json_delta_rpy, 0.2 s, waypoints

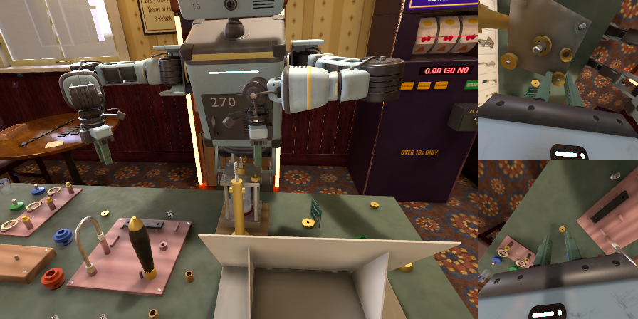R 346 -418 962, 0 0 -100, 53 85 0, 26. L 343 90 969, 0 0 -100, -99 -15 0, 26. Base. Camera 1042 137 1346, -87 -13 -47, -12 99 -5

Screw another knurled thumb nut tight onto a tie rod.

{"right": {"position": {"x": 0.3, "y": -0.2, "z": -0.2}}, "left": {"position": {"x": 0.3, "y": -0.5, "z": -1.2}, "rotation": {"roll": -0.1, "pitch": 0.3, "yaw": 0.3}, "grip": 0.35}, "base": {"forward": 0.1, "left": 0.0, "turn_left": 0.0}}
